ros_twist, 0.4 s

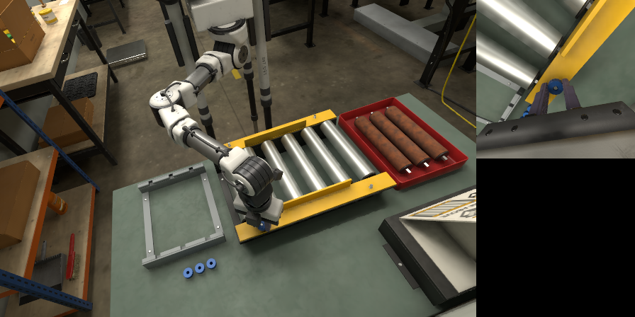R 826 -110 112, 0 0 -100, 65 76 0, 26. Base. Camera 1137 -170 768, -65 8 -76, 28 95 -15

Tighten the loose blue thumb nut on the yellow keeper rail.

twist: {linear: {x: 0.001, y: -0.002, z: -0.001}, angular: {x: -0.01, y: -0.01, z: 0.09}}
gripper: {position: 0.015}
cmd_vel: {linear: {x: 0.000, y: 0.000}, angular: {z: 0.000}}
